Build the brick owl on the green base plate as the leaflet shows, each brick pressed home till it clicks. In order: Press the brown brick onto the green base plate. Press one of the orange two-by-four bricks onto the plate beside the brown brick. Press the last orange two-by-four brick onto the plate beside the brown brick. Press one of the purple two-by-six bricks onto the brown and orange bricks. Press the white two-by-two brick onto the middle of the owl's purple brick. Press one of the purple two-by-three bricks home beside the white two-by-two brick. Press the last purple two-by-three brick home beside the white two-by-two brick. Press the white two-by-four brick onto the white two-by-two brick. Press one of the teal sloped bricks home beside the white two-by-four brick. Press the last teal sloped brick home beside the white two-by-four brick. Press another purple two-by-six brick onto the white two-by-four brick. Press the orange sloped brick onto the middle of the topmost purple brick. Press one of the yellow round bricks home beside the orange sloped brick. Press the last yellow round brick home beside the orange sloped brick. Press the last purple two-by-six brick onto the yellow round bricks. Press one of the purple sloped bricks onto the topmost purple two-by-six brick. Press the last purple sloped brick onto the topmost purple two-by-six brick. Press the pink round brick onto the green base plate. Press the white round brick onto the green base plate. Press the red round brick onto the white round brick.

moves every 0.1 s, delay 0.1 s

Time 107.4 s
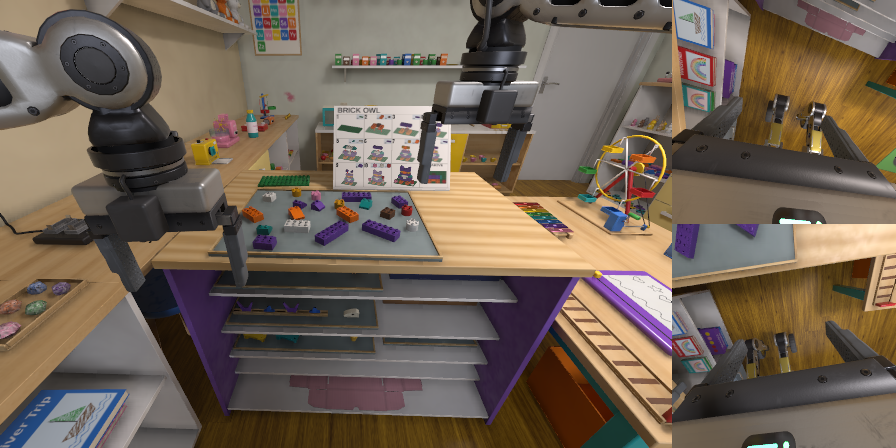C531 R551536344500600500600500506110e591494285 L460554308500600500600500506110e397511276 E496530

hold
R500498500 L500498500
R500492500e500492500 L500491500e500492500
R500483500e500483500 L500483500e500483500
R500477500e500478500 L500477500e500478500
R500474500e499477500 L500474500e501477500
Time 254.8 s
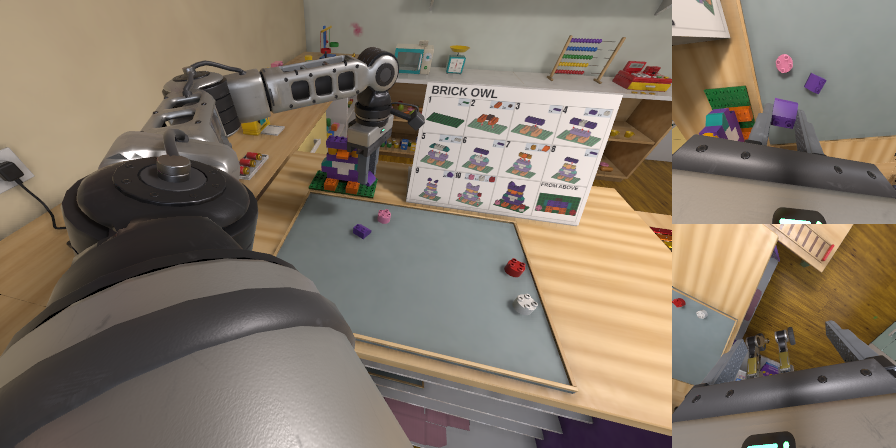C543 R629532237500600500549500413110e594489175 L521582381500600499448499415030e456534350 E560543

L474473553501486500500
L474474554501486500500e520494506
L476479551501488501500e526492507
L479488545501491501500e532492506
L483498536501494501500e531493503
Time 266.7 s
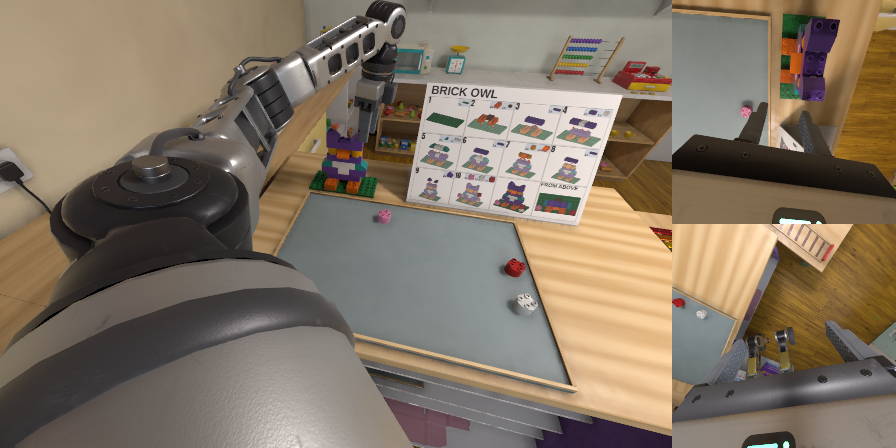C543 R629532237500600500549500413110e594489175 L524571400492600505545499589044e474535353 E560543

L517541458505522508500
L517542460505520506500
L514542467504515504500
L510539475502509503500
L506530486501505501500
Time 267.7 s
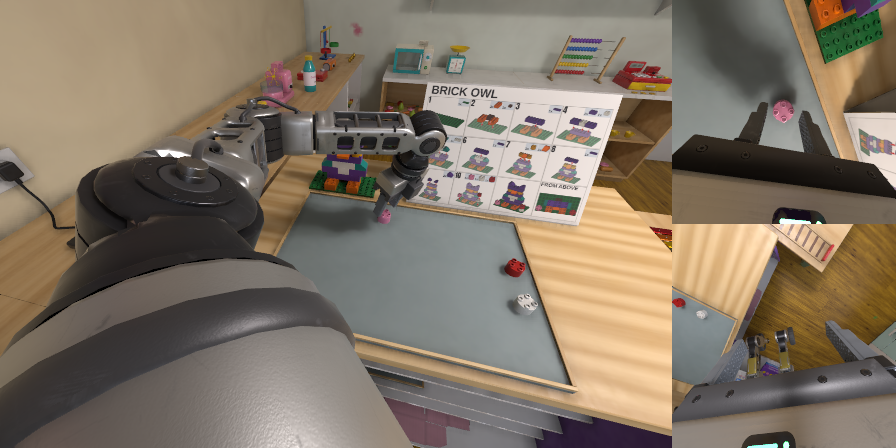C543 R629532237500600500549500413110e594489175 L534603374483596522578500563044e472545352 E560543

L500502500
L501509500
L501515500
L500514500
L500510500
L500505500
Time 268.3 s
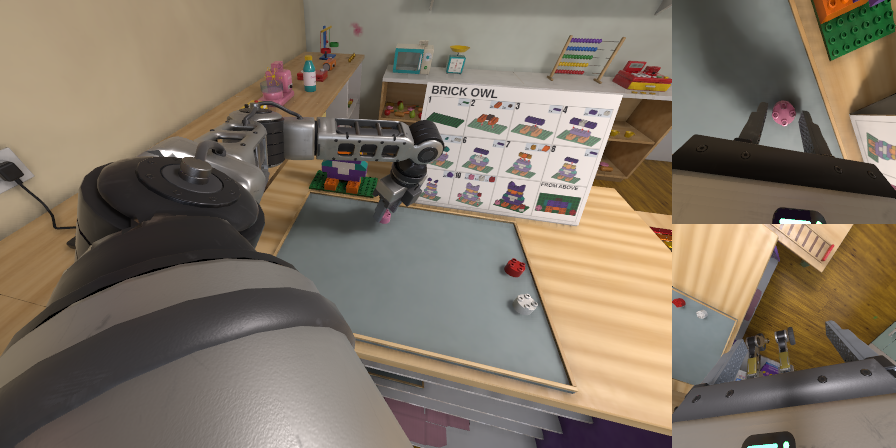C543 R629532237500600500549500413110e594489175 L534608374483596521578500563044e473547351 E560543

hold
L500500500
hold
L500500500500500501460
L500500500500500501460
L500500500500500500460
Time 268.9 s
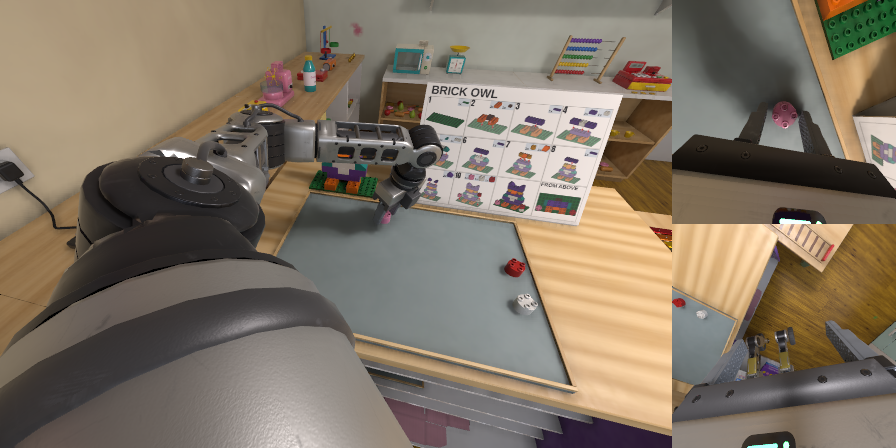C543 R629532237500600500549500413110e594489175 L534609374483596521578500563044e473548351 E560543

L500500500500500499490
L500499500500500500490
L500492500500500500490
L498484502500502500500
L488479509500510500500
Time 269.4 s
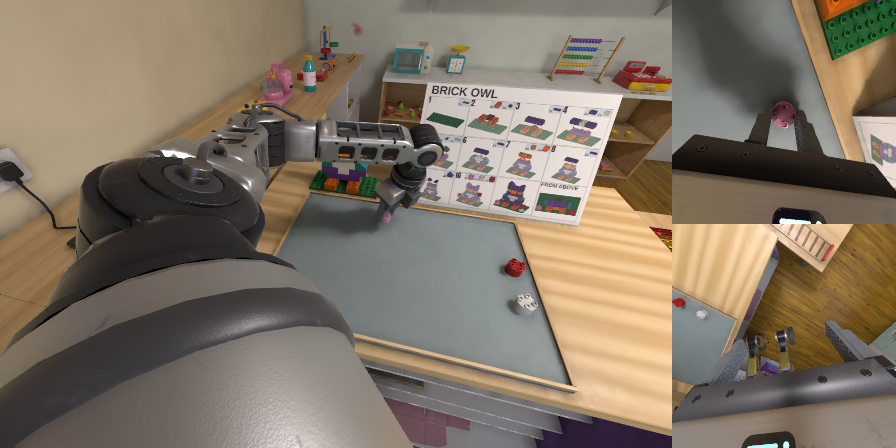C543 R629532237500600500549500413110e594489175 L534608374483596521578500563031e473547351 E560543

L476479517500519500500
L470485521499527500500
L468492521499533500500
L469496519500535500500
L471497518500535500500
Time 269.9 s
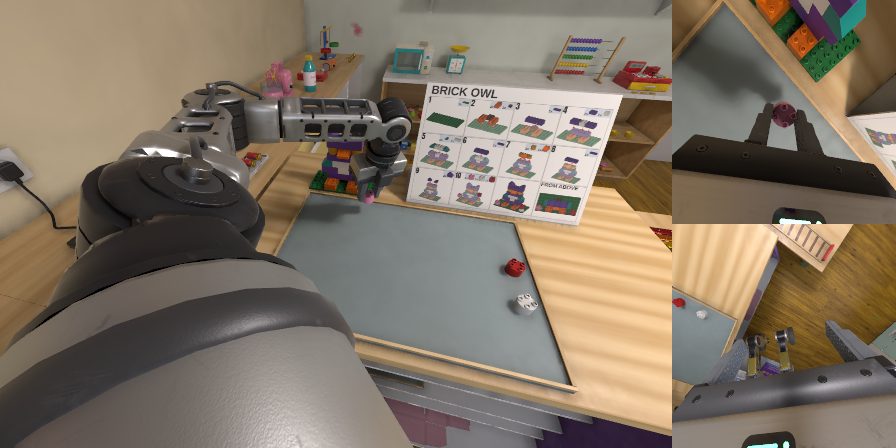C543 R629532237500600500549500413110e594489175 L522599382492596526596500528031e457539350 E560543

L473499516500536500500
L474499516500536500500
L475498517500536500500
L475498517500536500500
L475499518500537500500
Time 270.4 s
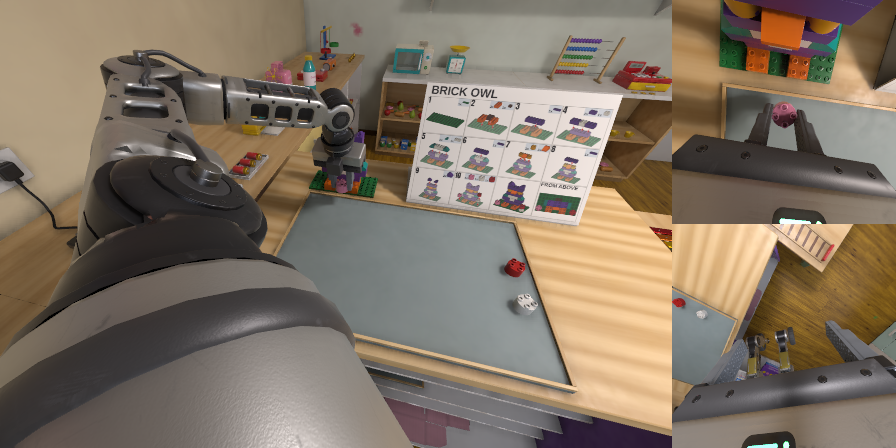C543 R629532237500600500549500413110e594489175 L507598392511596525592500461031e441528343 E560543

L475499521500537500500e492498495
L475501525500536500500
L477504527500534501500
L481510528501529501500
L485515527501522500500
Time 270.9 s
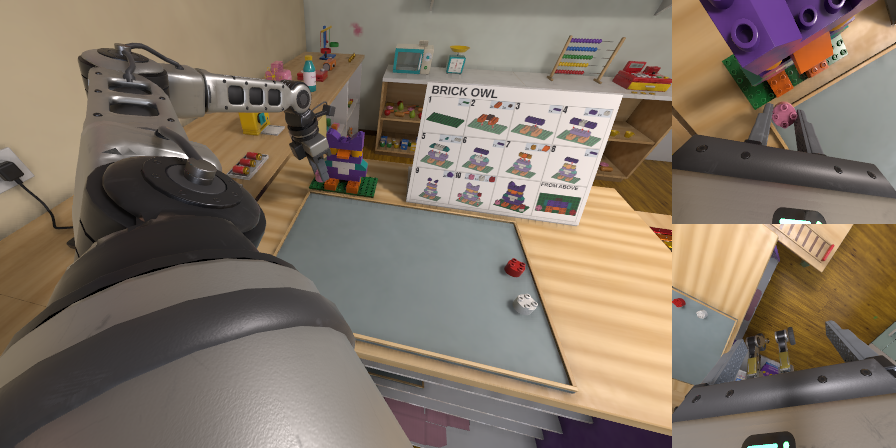C543 R629531237500600500549500413110e594489175 L494598404524596512549499413031e439527342 E560543

L492516519501514500500
L498514510
L500508504501502501500
hold
hold
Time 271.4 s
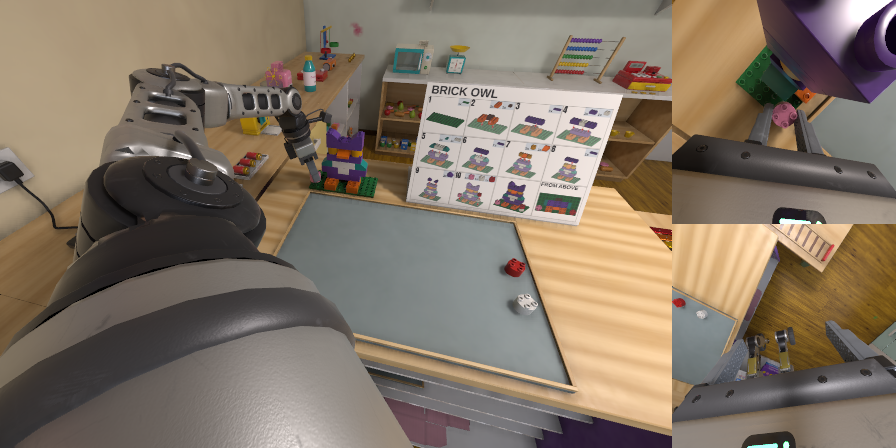C543 R629532237500600500549500413110e594489175 L490605413526596507527500404031e446533346 E560543

hold
L498505500
L496510500
L500510500
L503506500
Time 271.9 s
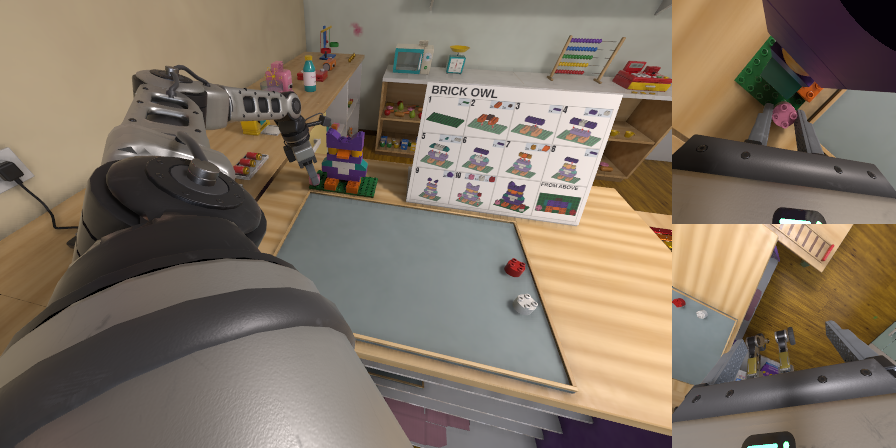C543 R629532237500600500549500413110e594489175 L489608413526596507527500404031e446533346 E560543

L501502501
L498501501
L499501499
L502502498
L502506498
